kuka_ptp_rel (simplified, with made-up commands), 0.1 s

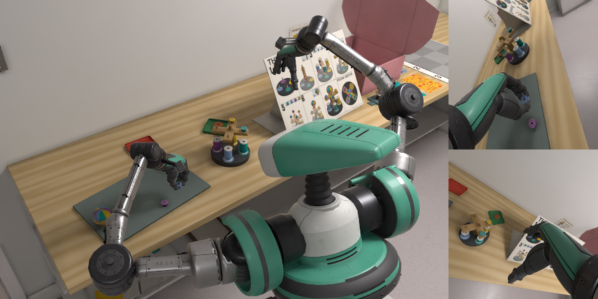R joints 152 40 -83 85 -89 99 -136, 573 -168 323, 0 0 -100, 100 0 0, 96, tips 15 -12 123, 21 106 124, 4 106 125, -13 107 122, -28 104 102. L joints 120 80 -81 116 111 -70 -19, 507 243 80, 0 -1 -100, -57 82 0, 11, tips 16 -35 123, 24 -62 125, 5 -61 125, -10 -40 59, -21 -40 53. Torso joints 79. Base. Camera -442 521 960, 72 -33 -61, -42 -91 -1

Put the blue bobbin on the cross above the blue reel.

R: PTP_REL {A1 -0.20, A2 0.16, A3 -0.08, A4 0.32, A5 -0.02, A6 -0.15, A7 0.15}
L: PTP_REL {A1 1.67, A2 -4.16, A3 -0.18, A4 -2.80, A5 0.75, A6 -1.19, A7 0.36}
L: GRIP(0.0)
L: SET_thumb({thumb_x 0.0, thumb_y 1.0, thumb_z 0.5})
SET_torso({t1 1.3})
